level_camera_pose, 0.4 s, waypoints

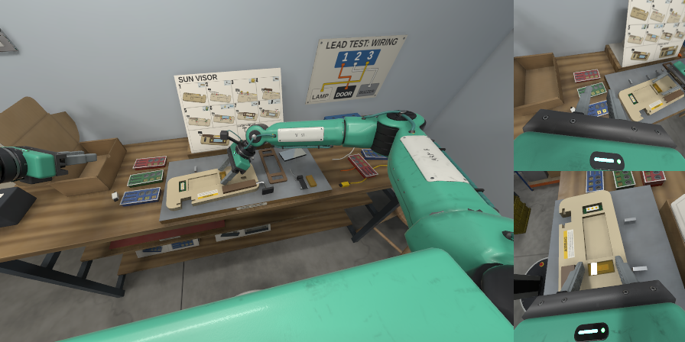R -128 502 432, -64 74 -19, -28 0 96, 60. L -458 321 340, 18 59 79, 97 1 -23, 30. Base. Head -12 48. Camera 561, 0 74 67, 100 0 0
R468625358436574481472500596060 L385580335518559579597501477030 B500500500 E500500

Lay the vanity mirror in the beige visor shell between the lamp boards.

R472622360436575480471500596060
